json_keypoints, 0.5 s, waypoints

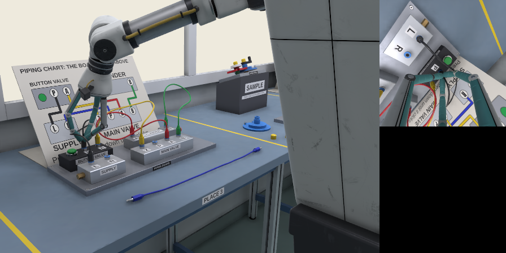R 781 -114 885, 36 10 -93, 90 24 38, 2, tips 0 -5 197, 7 3 198, -9 4 199. Base. Camera -70 268 1187, 71 -64 -29, -67 -75 1
{"arm": {"points": [737.5, -126.5, 996.4, 771.2, -117.0, 881.1, 790.9, -111.9, 889.4], "thumb": [0.0, -4.5, 196.9], "index": [7.5, 3.1, 198.2], "middle": [-8.6, 4.1, 198.6]}, "base": [0.0, 0.0, 0.000]}

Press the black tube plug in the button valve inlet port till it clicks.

{"arm": {"points": [736.1, -126.7, 1002.0, 763.8, -119.6, 883.9, 798.0, -110.6, 898.7], "thumb": [0.0, -16.1, 199.8], "index": [13.3, 7.9, 199.1], "middle": [-13.5, 7.7, 199.3]}, "base": [0.1, -0.2, 0.000]}
